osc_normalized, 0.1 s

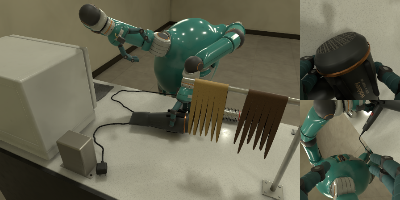R 303 -408 310, 2 78 -63, -1 -63 -78, 70, tips 0 -44 146, 12 43 147, -12 43 146. L 498 -321 58, 24 -34 -91, 44 -79 41, 82, tips 0 49 145, 12 -54 146, -12 -45 147. Camera 1127 -672 632, -79 29 -55, 35 94 -1

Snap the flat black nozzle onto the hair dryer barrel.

[0.000, 0.000, 0.000, 0.000, 0.000, 0.000, -0.11, 0.000, 0.000, 0.000, 0.000, 0.000, 0.000, 0.000, 0.000, 0.000, 0.008, -0.012, -0.029, 0.000, 0.000, 0.000, -0.07, 0.000, 0.000, 0.000, 0.000, 0.000, 0.000, 0.000, 0.000, 0.000]
